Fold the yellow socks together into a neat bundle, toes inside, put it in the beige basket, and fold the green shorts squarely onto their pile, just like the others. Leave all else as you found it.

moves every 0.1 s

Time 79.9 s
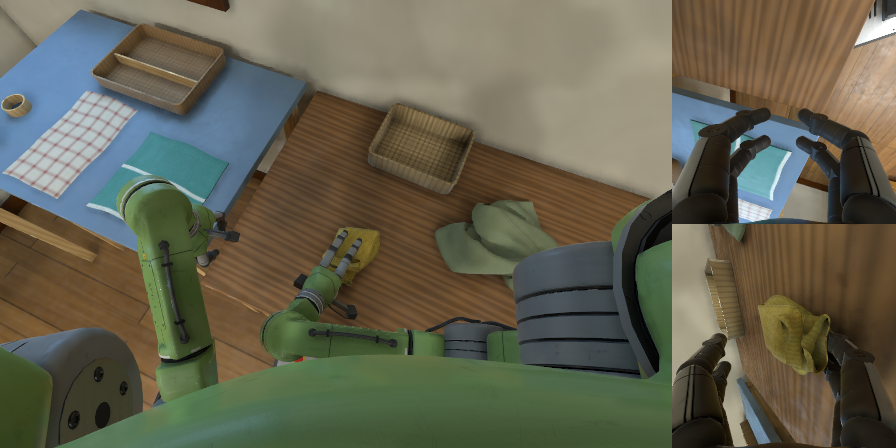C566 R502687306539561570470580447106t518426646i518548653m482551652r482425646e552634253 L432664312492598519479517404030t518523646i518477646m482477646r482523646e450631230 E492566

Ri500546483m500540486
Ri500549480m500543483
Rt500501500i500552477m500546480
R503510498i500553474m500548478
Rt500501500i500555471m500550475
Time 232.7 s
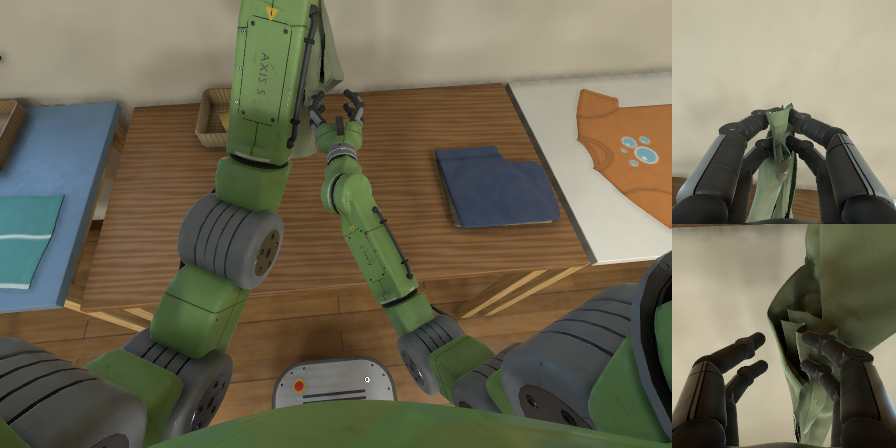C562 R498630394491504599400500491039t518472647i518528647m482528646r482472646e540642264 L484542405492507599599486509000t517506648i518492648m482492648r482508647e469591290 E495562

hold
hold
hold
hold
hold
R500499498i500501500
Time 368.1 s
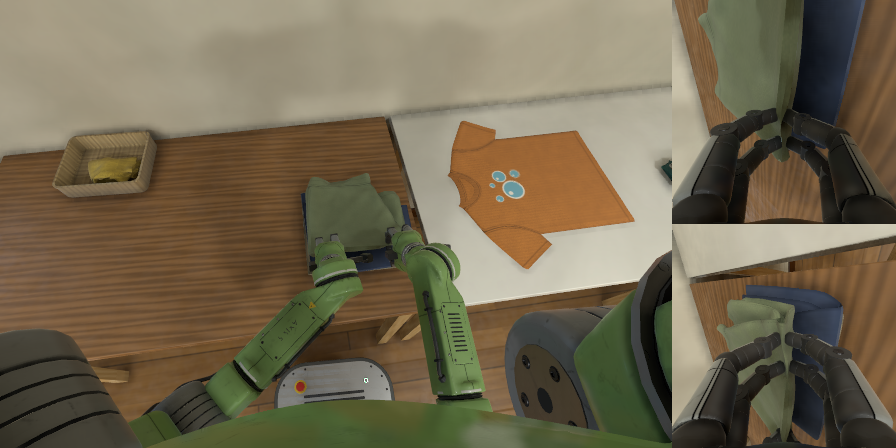C562 R538693338491581558512559420000t518492646i518508646m482512645r482494644e549637224 L494693331491581558512559420000t518504645i518488645m482493645r482509645e447638239 E495562

R500502495 L500502495
R501504493 L500503492
R501505491 L500505491
R501505490 L500506491
R501506490 L500506491
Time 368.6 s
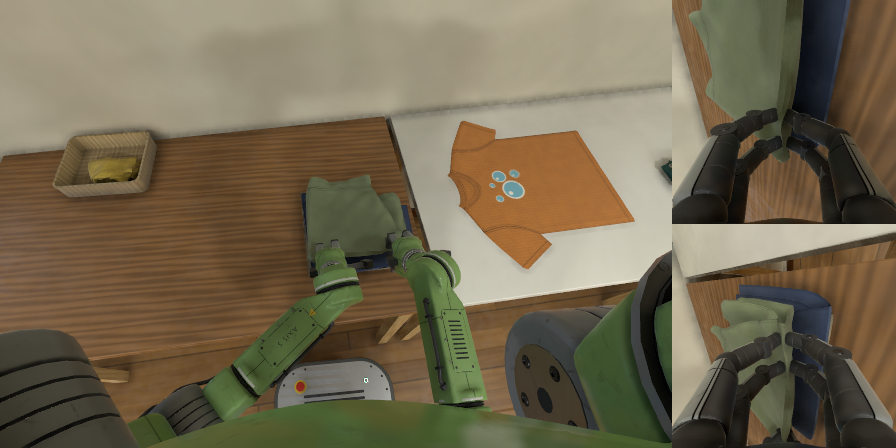C562 R538696334491581558512559420000t518492646i518508646m482512645r482494644e549637221 L494695328491581558512559420000t518504645i518488645m482493645r482509645e446638237 E495562

R501506491 L501506491
R501507492 L501507491
R501507492 L501507492
R501508492 L500507493
R501508493 L500508493
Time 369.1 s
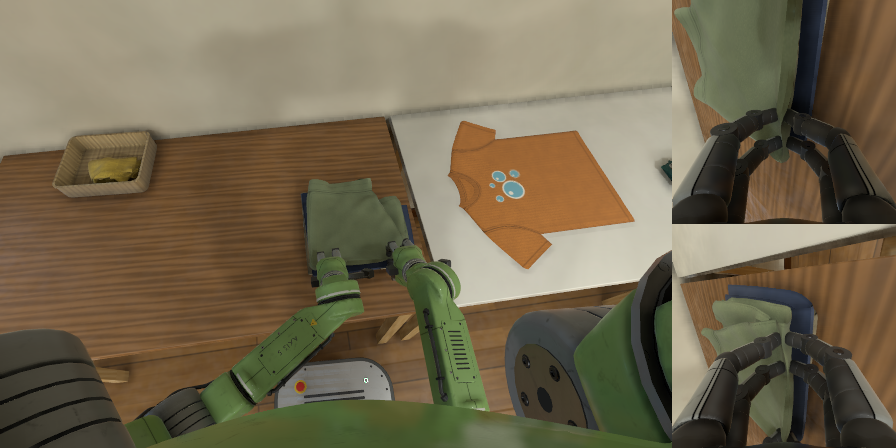C562 R539699331491581558512559420000t518492646i518508646m482512645r482494644e550636218 L495699324491581558512559420000t518504645i518488645m482493645r482509645e444638236 E495562

R501507493 L501508493
R501506494 L501507494
R501505496 L500505496
R500503497
hold
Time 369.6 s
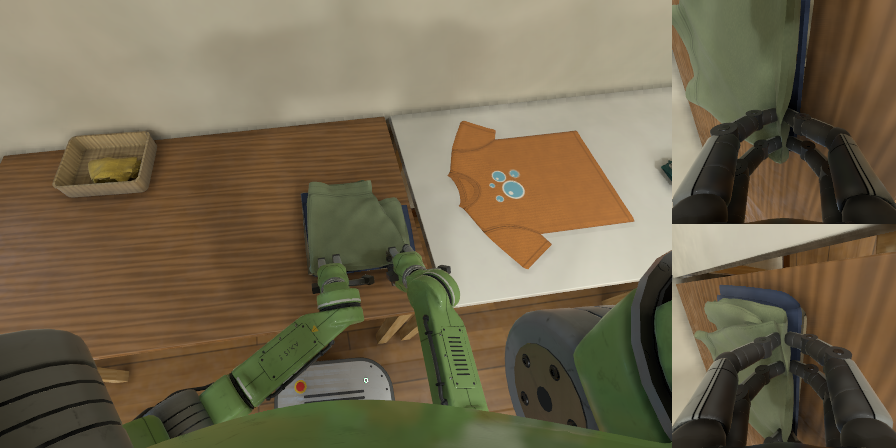C562 R539702329491581558512559420000t518492646i518508646m482512645r482494644e550636217 L495702322491581558512559420000t518504645i518488645m482493645r482509645e443638236 E495562

R500501499
hold
Rt500526484r500530480 Lt500478486r500465477
R500500498499499500500t500517490i500474485m500477488r500521488 L500500499t500487492i500525486m500524485r500475486
R500499498498499500500t500499497i500497496m500496497r500500498 L500499499498500499500t500505499i500505497m500502497r500497497
R501498498497500499500t500486500i500514500m500510501r500484502 L500498498497500499500t500518502i500490501m500485501r500513501
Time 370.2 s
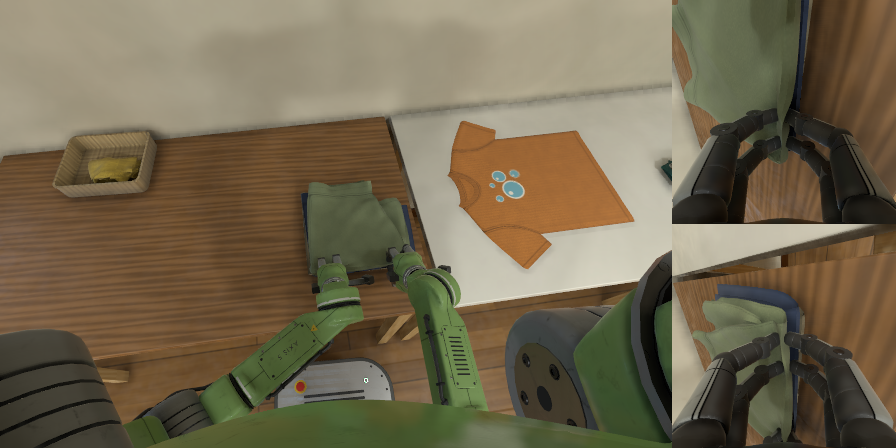C562 R539702328491582557513558419002t518490645i518508645m482512645r482492644e549636217 L495702321491582557513557419003t518508644i518489645m482491645r482509645e443638236 E495562

R500497499497500499500t500484501i500518501m500513502r500481503 L500497498497500500500t500519502i500487502m500483501r500516502
R500497499497500500500t500484502i500519502m500514502r500481503 L500497499498500500500t500517502i500485502m500482502r500517502
R500497499498500500500t500494501i500509502m500507502r500491502 L500497500498500500500t500506501i500492501m500492501r500508501
Rt500499500i500502500m500501500r500498500 Li500498500m500498500r500502500
Rt500502500i500499500r500502500 Lt500498500m500501500r500499500
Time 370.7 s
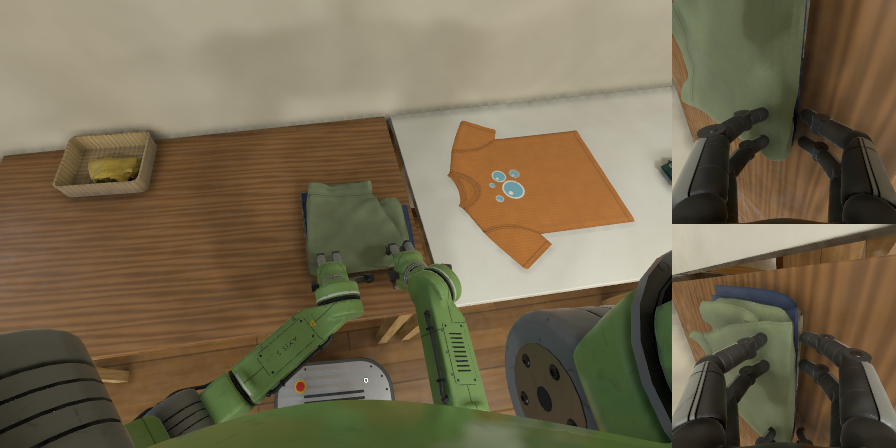C562 R539701327491584554513555417035t518474647i518526647m482525647r482474647e549636218 L495701321491584554513554417035t518525647i518475647m482475647r482525647e444638236 E495562

Ri500498500
Lm500501500
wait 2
R499500500 L499500499
R498500500 L499500500
L499500500
hold
R500500500
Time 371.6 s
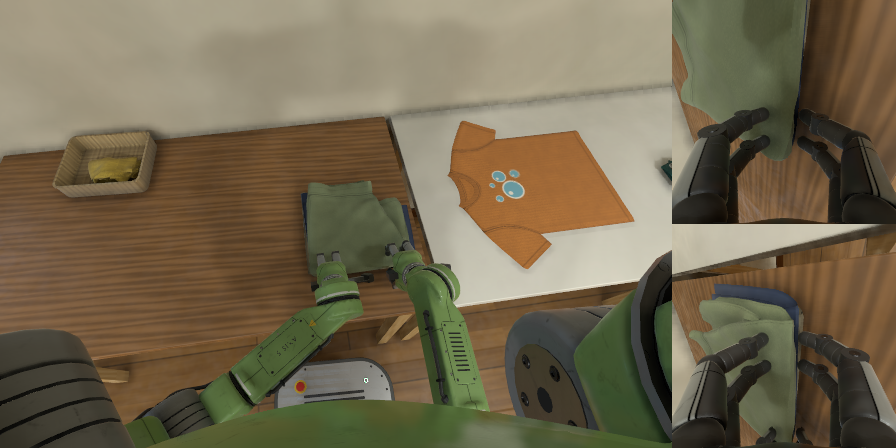C562 R539702328491584554513555417032t518476647i518524647m482524646r482476647e550636218 L495701321491584554513555417033t518524647i518476647m482476647r482524647e444638236 E495562

hold
R500499498499500500500 L500499498
R501498495498500500500 L501498495498500499500
R501496492497500499500 L502496490496500499500
R501494488496500499500 L502493487495500499500
R501492487495500499500 L501490487494500499500
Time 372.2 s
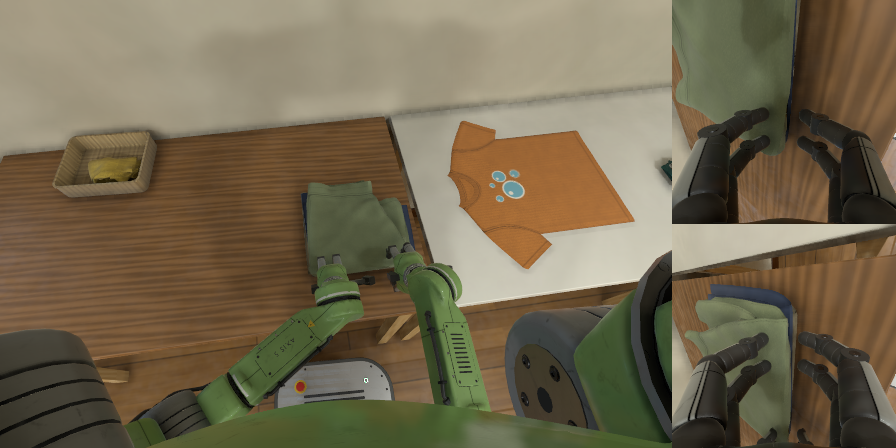C562 R539700324492586550513551415032t518476647i518524647m482524646r482476647e550635217 L496700317492586550513550415033t518524647i518476647m482476647r482524647e443637236 E495562

R501490490494501499500 L499487490494500499500
R501488493493501500500 L497485492493500499500
R501486496494502500500 L495482494493500499500
R501484497494503500500 L491481496493499499500
R500483497494503500500 L490480497493499499500
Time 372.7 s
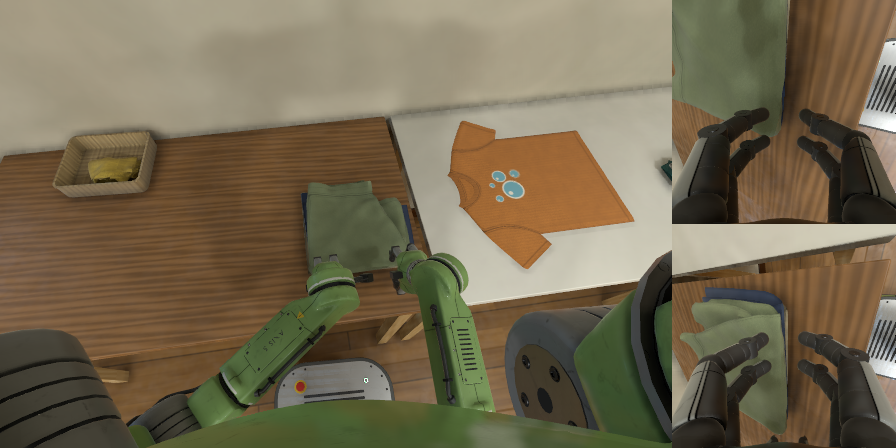C562 R540694320494591541511542410032t518476647i518524647m482524646r482476647e550634218 L494691313494592539514540409033t518524647i518476647m482476647r482524647e442635234 E495562

R500482498494502500500 L489480498494500500500
R500482499494502500500 L489481499495500500500
R500482500494503501500 L489483499496500500500
R499483501495503501500 L488484500496500500500
R499482501495502500500 L486484500496500500500
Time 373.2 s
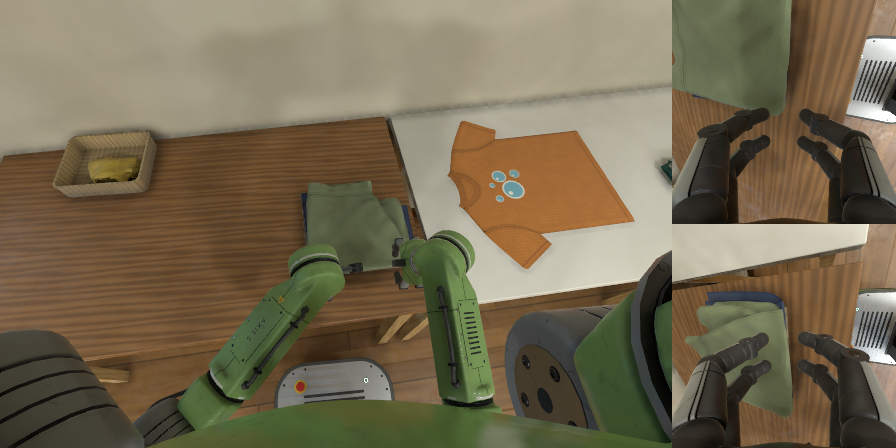C562 R540685320495594533506533406032t518476647i518524647m482524646r482476647e549633223 L489683312495595532514532406033t518524647i518476647m482476647r482524647e443632233 E495562

R499482501495502500500 L486484500497500500500
R500482502496503500500 L485485499497500500500
R500482502496503500500 L485486499497499500500
R500485502496502500500 L487489499497499500500
R499489502 L490492499498500500500
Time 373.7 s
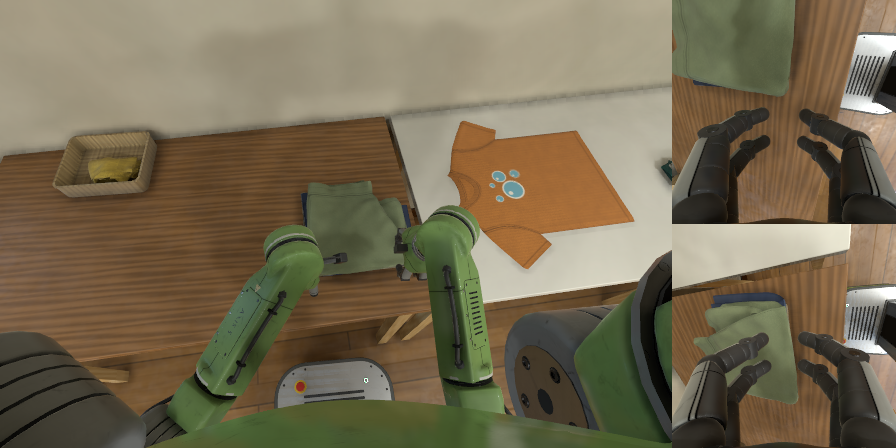C562 R540675321496597525502525403032t518476647i518524647m482524646r482476647e549632230 L481674312496597525515526405033t518524647i518476647m482476647r482524647e443629232 E495562

R500493501 L494496499
R500497500499500500500 L497498500499500500500
L500499500
hold
hold
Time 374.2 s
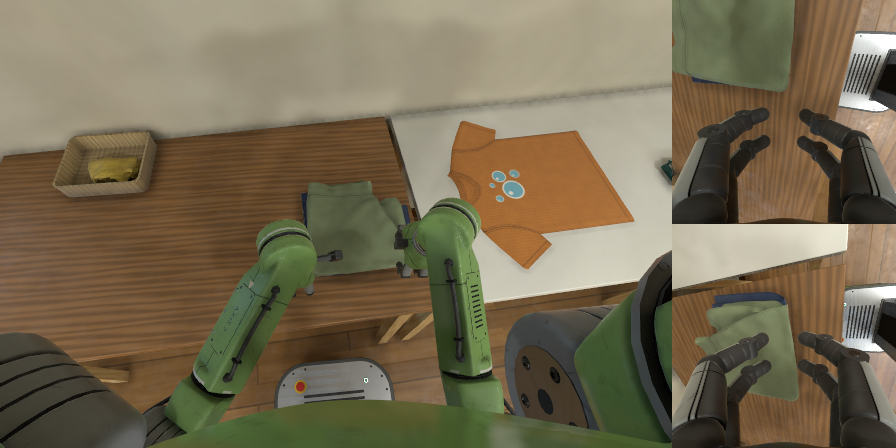C562 R540673321496597524502524403032t518476647i518524647m482524646r482476647e549631232 L479673311497597524515524404033t518524647i518476647m482476647r482524647e444629232 E495562

R498500503 L498499499
R495500507 L497499498500499500500
R492500512499500500500 L495498498
R489500516499499500500 L493497498501499500500
R486500520499499500500 L491497497501498500500
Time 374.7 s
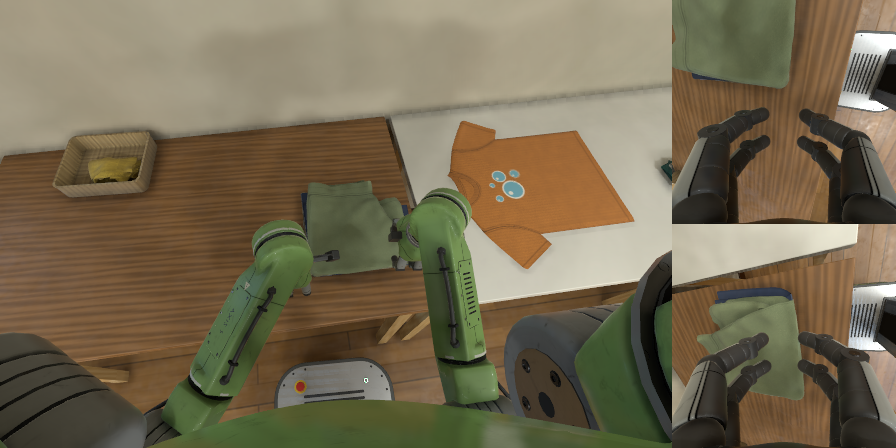C562 R537674326496597523502523403032t518476647i518524647m482524646r482476647e549632238 L477672311496597524516525404033t518524647i518476647m482476647r482524647e443628230 E495562

R485500523499499499500 L490497496500498500500
R484500525498499499500 L490496496500498499500
R483501526498499500500 L489496496500498499500
R483502525498498500500 L488496496500498500500
R482502524 L488496496500498500500
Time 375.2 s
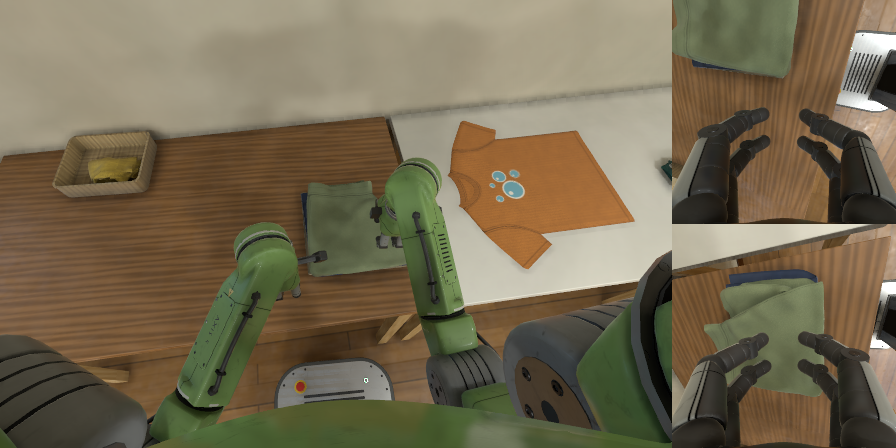C562 R528674339497598519505519402032t518476647i518524647m482524646r482476647e546632254 L471670309496597524520525405033t518524647i518476647m482476647r482524647e442627226 E495562

R483503524499499500500 L488496495500498500500
R484503523499499500500 L488495495500498500500
R484503521499498499500e496498514 L489496495501498499500e500502492
R484503521499498499500 L489496495501498499500e501504493
R484504521498498500500e494497516 L488495495500498500500e502504494
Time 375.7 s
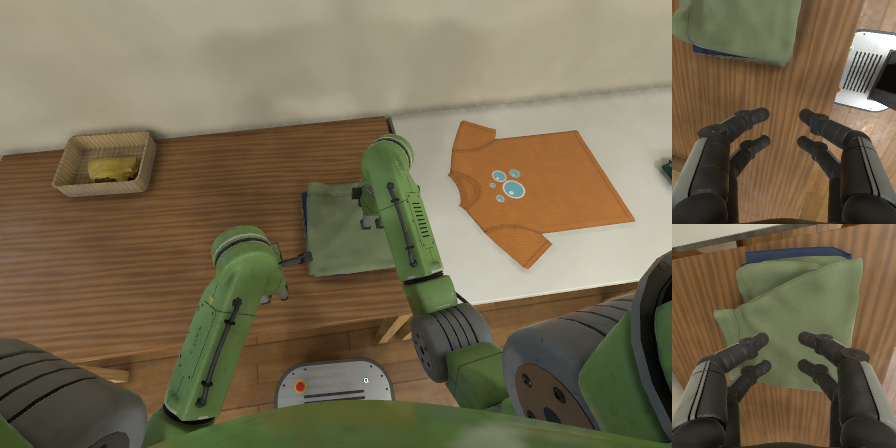C562 R519676352498599516508516402032t518476647i518524647m482524646r482476647e542630269 L465668307497597525524525406033t518524647i518476647m482476647r482524647e442627221 E495562

R485505520498499500500 L488495496500497500500
R486505519498499500500 L489496496
R485505519499499499500 L489496495500498500500
R485506517499498499500 L489496495500498500500
R486506516499498500500 L488495495500498500500
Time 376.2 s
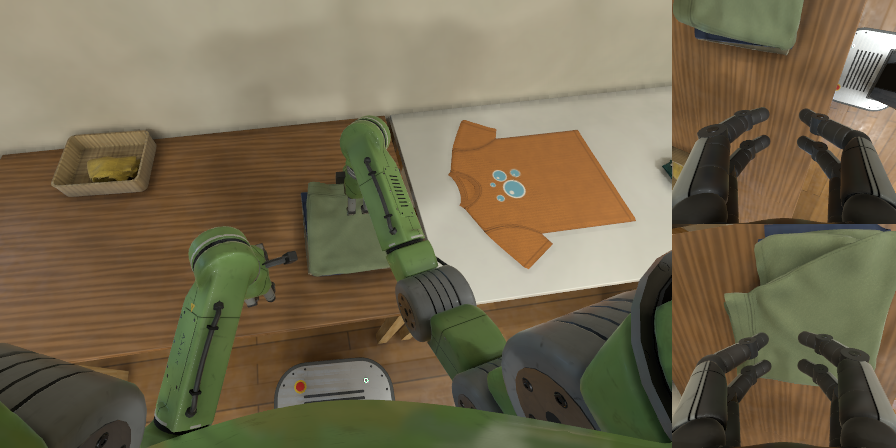C562 R511679362498599512511512401032t518476647i518524647m482524646r482476647e537626282 L459665305496597525528525407033t518524647i518476647m482476647r482524647e443626217 E495562

R487506516499499500500 L488496495500498500500
R487507516499499500500 L489495495501497499500
R486507515499499500500 L489496495
R486509514498499500500 L489496495500498500500
R486512514498499500500 L489496496500498500500
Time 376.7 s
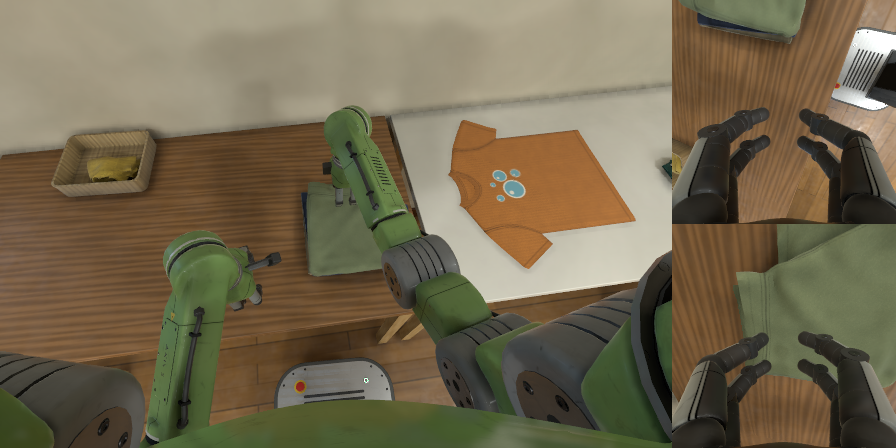C562 R504684371499600508513508401032t518476647i518524647m482524646r482476647e531622293 L453663303497597525532525408033t518524647i518476647m482476647r482524647e446625214 E495562

R486515515497499500500 L489495496500498500500
R486519514497499499500 L489495495500498500500
R487522512497499499500 L489496495500498500500
R491523508497499500500 L489496495501498500500
R495521504 L490496496501498500500
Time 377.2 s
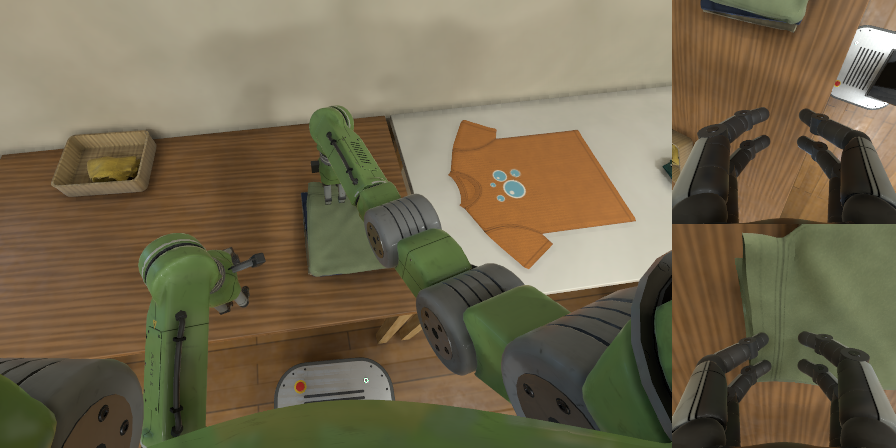C562 R497694377500600500515500401032t518476647i518524647m482524646r482476647e525614307 L447661301496597526535525410033t518524647i518476647m482476647r482524647e450624211 E495562

R499519501500500500500 L492496496500498500500
R501516499 L494497496500498500500
R501512499 L495498497
R501509499 L497498498
R501507498 L498498499
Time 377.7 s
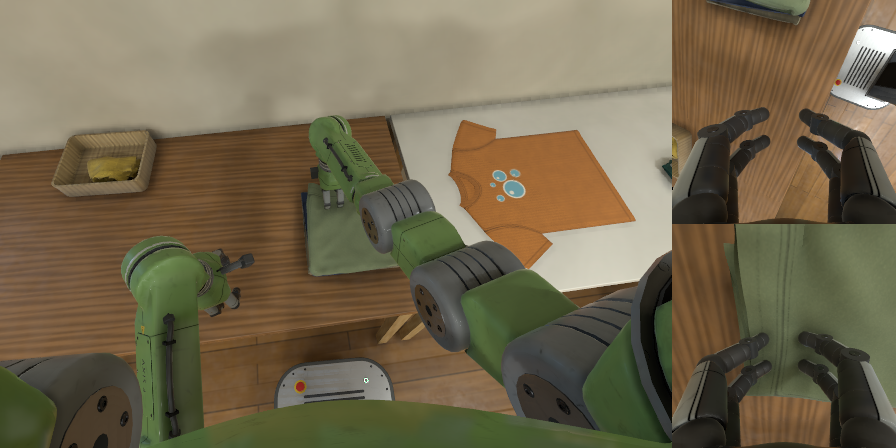C562 R496701379500600500515500401031t518477646i518524647m482524646r482477646e523612311 L443660300496596526537526411033t518524647i518476647m482476647r482524647e452623211 E495562

hold
hold
Rr500499500
Rm500499501r500498501
L501500500
R501505498
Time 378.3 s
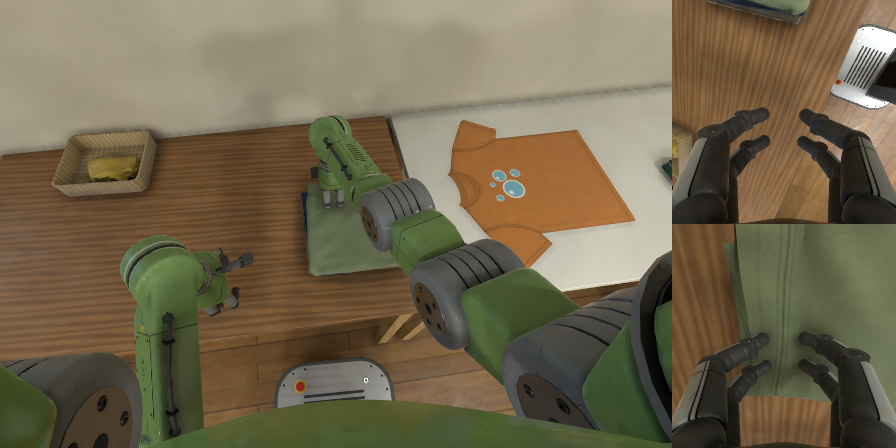C562 R496702379500600501515501401031t518477646i518524646m482525646r482477646e523612312 L443659300496596526537526411033t518524647i518476647m482476647r482524647e452623211 E495562

R501502498
R500501499
R498502499t500499501r500498501
R496502498
R495502497r500497501
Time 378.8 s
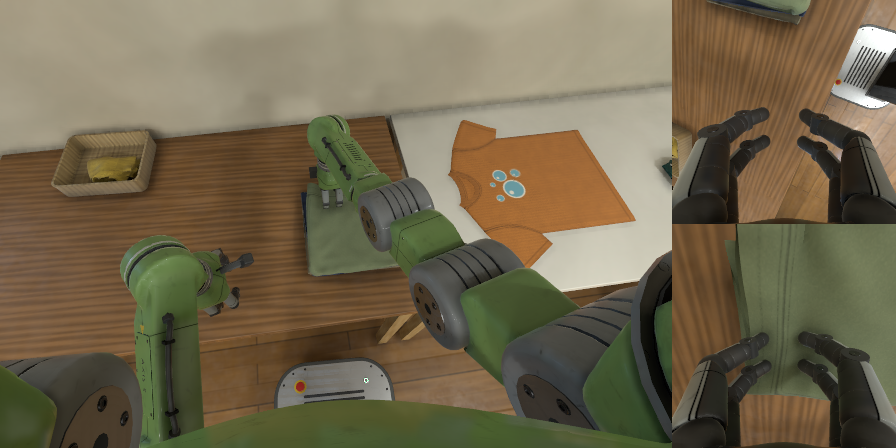C562 R495701379500600500515500401031t518476647i518524646m482524647r482476647e522611311 L443659300496597526537525411033t518524647i518476647m482476647r482524647e452623211 E495562

R494502497t500499500
R494502497
R494502497i500501501
R494502496
R495502496
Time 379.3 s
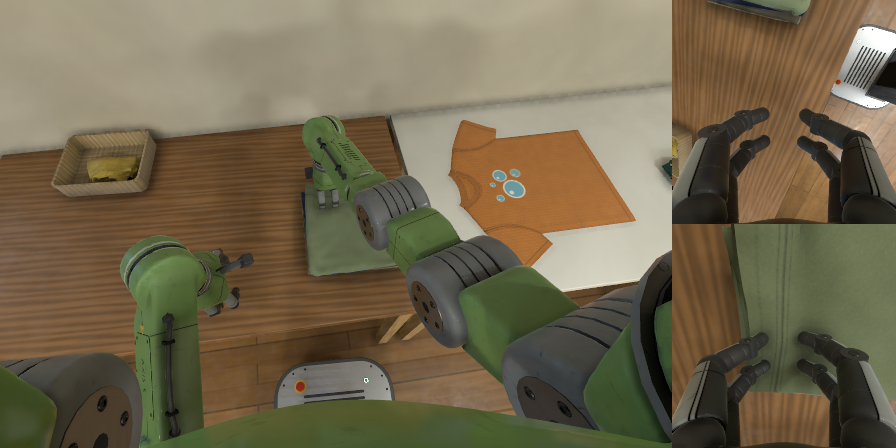C562 R492701378500600501515501401031t518476647i518523647m482523647r482475647e521611312 L443659300496597526537526411033t518524647i518476647m482476647r482524647e452623210 E495562

Rr500499500
R499500497i500502500m500501500
R499496497
R500491497
R500487498
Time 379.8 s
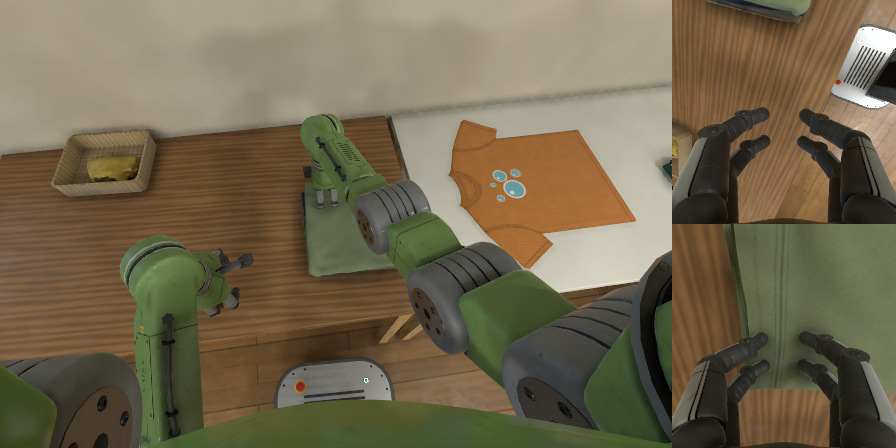C562 R492699377500600500515500401033t518475647i518525647m482524647r482475647e521611310 L443659299496597526537525411033t518524647i518476647m482476647r482524647e452623210 E495562

R500482499i500500499r500501500
R501480499t500501500i500499500
R501483499
R501491499r500501500
hold
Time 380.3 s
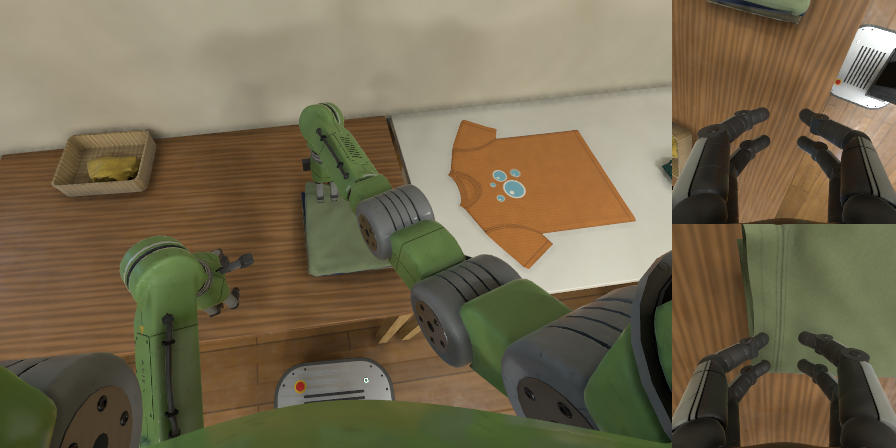C562 R492692378500600501515501401032t518476647i518524647m482524647r482476647e522612308 L443659300496597526537525411033t518524647i518476647m482476647r482524647e452623210 E495562

hold
hold
hold
hold
R502499497
hold
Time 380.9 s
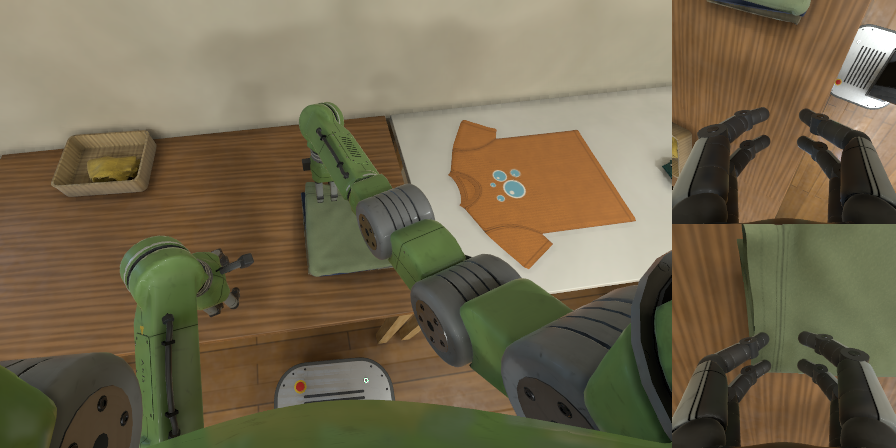C562 R492692377500600500515500401031t518476647i518524647m482524647r482476647e522612308 L443659299496597526537525411033t518524647i518476647m482476647r482524647e452623210 E495562

hold
hold
hold
Le501504503
Le501513507
hold
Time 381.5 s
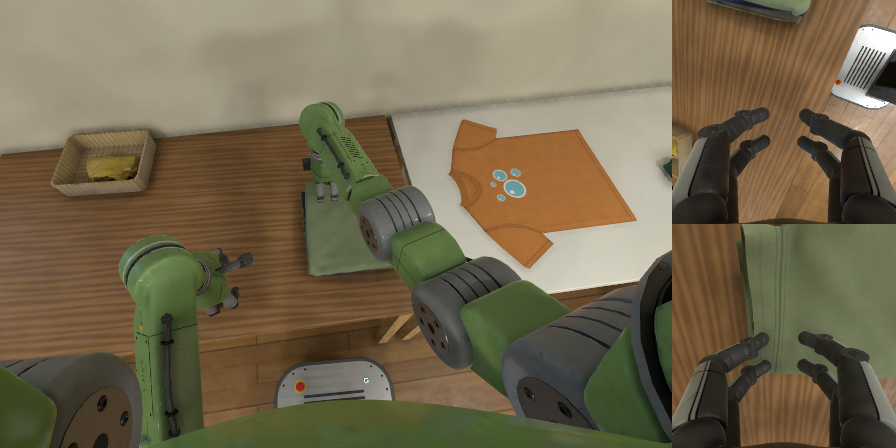C562 R492691377500600500515500401031t518476647i518524647m482524647r482476647e522612308 L443659299496597526537525411033t518524647i518476647m482476647r482524647e452624211 E495562

hold
Le500525513
hold
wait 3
Re500503502 Le499529513
Re500507501 Le498550525
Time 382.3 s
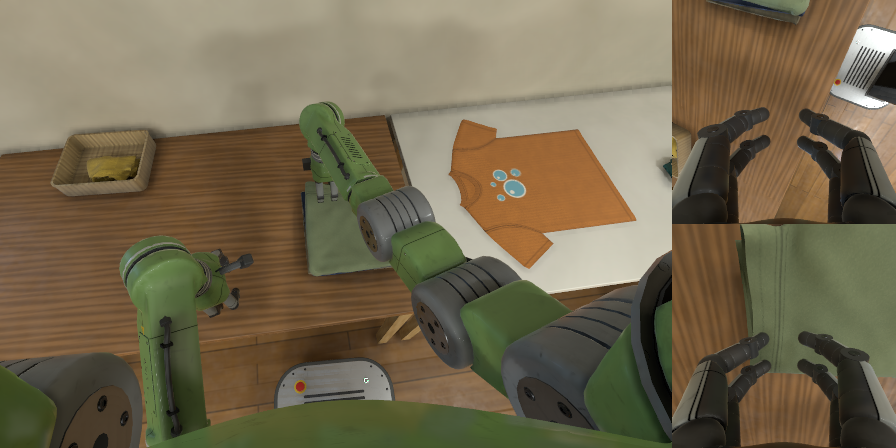C562 R492691377500600500515500401031t518476647i518524647m482524647r482476647e522612308 L443659299496596526537526411033t518524647i518476647m482476647r482524647e452629213 E495562

Re500512500 L500499501500500500500e499538522
Re500512500 Le500513511
Re500512500
R502498498t500497500i500503500m500503500r500497500 Lt500503500i500497500m500497500r500503500
R504493495t500491500i500508500m500508500r500492500 Lt500509500i500491500m500491500r500509500
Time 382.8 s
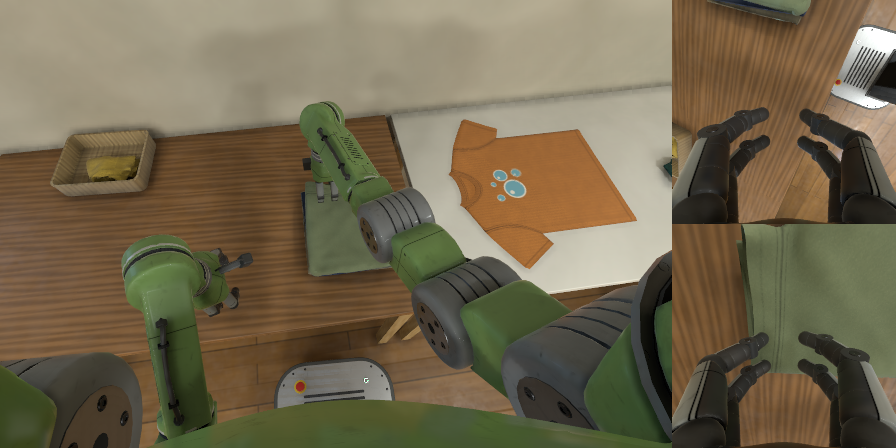C562 R492691377500600500515500401034t518475647i518525647m482525647r482475647e523613307 L443659299496597526537525411035t518525647i518474647m482475647r482525647e451638217 E495562

R508488492501501501500t500486500i500514500m500514500r500487500 L500499498t500514500i500486500m500486500r500514500
R512483488502502501500t500483500i500517500m500517500r500483500 L499499498500499500500t500517500i500483500m500483500r500517500
R516478485503503501500t500483500i500518500m500519500r500482500 L499499498t500518500i500482500m500481500r500518500
R519473481503504501500t500482500i500519500m500519500r500481500 L498499497500499500500t500518500i500481500m500481500r500519500
R522471478503505500500t500482499i500519499m500519499r500481499 L498499496t500518500i500481500m500481500r500519500
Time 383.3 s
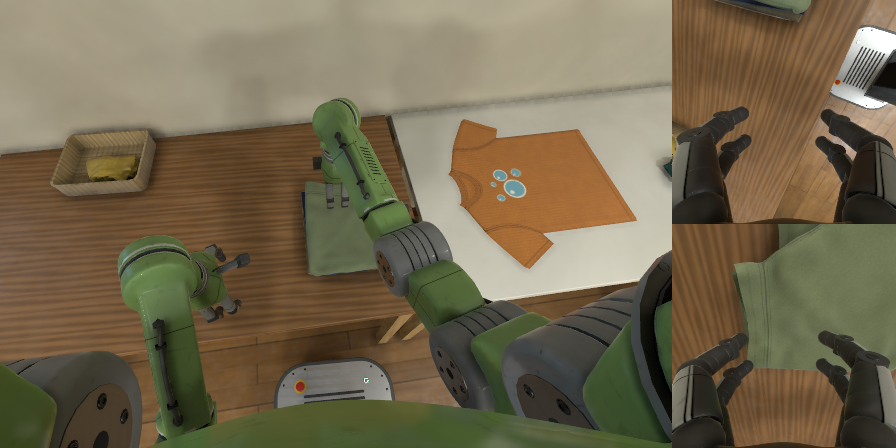C562 R499681371498600505510505401079t518452647i518547647m482547647r482453647e529619296 L442658299496597526539525411081t518549647i518452647m482452647r482547647e452638217 E495562

R524472476504505500500t500485499i500519499m500519499r500481499 L498499496500499499500t500516500i500481500m500481500r500519500
R526475475504504501500t500484500i500519500m500519500r500481500 L498499497t500518500i500481500m500481500r500519500
R526480474502505501500t500486501i500516500m500515500r500484500 L498498498500499500500t500512500i500485499m500485499r500515499
R527484474501506500500i500509500m500509500 L497498498m500492499
R527486473501507500500t500495500 L497499497501499500500t500505500
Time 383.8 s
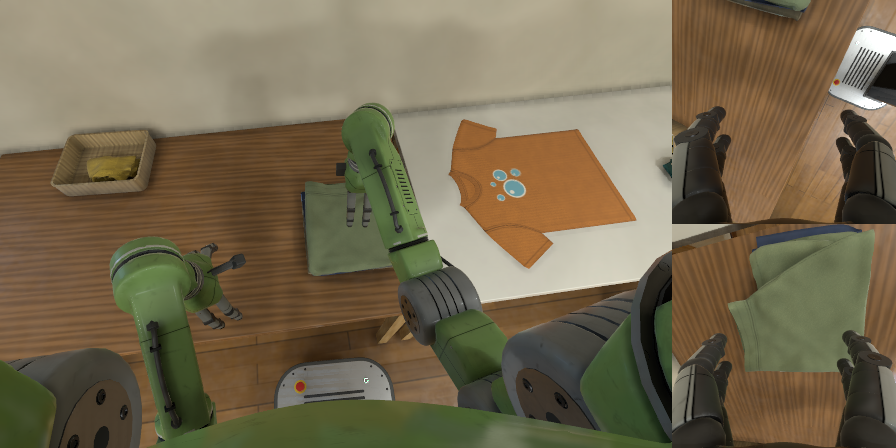C562 R513668357498599513500513401126t518427647i518574647m482574647r482426647e537623279 L440658298496597525540525412126t518572647i518426646m482426647r482574646e453638217 E495562

R528486473502507500500 L497499497501499500500t500502499
R528486472502506501500t500499499 L498498497500499500500
R529487471501506501500 L498498497500499500500
R529488470501507500500 L497499497500499500500
R529489470501507500500 L497499497500499500500
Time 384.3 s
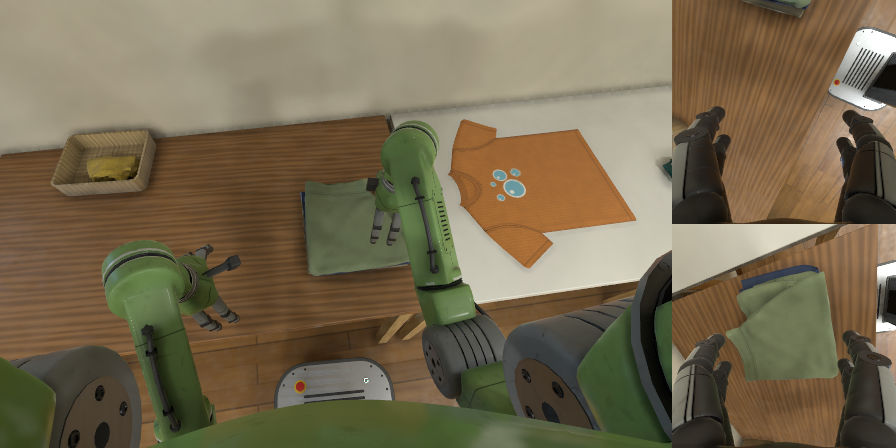C562 R528661342498598517487517402126t518426646i518574647m482574647r482426647e545624262 L439657297496597526542525413126t518574646i518426646m482426646r482574646e454637217 E495562

R530489469501507500500 L497498497500499500500
R531490469501507501500 L497498497500499500500
R500500499500500500500 L500500499500500500500
hold
hold
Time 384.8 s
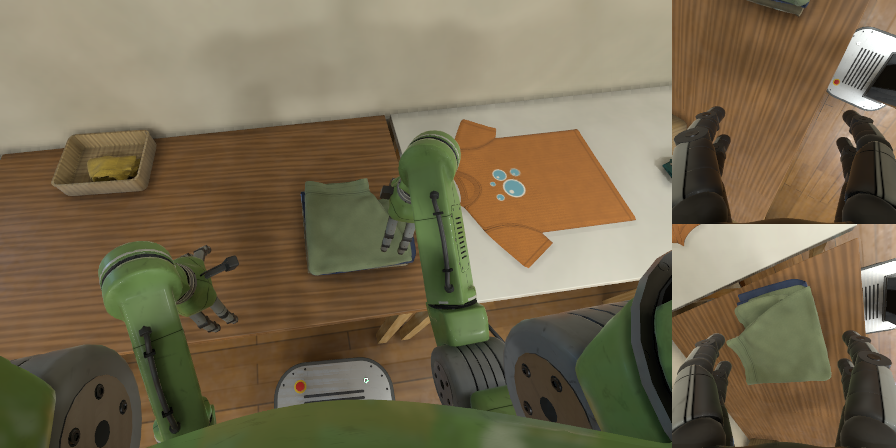C562 R533659338499598519484518403126t518426646i518574647m482574647r482426647e546624255 L438657297496597526542525413126t518574646i518426646m482426646r482574646e454637217 E495562

hold
hold
hold
Re500503502
R500499499
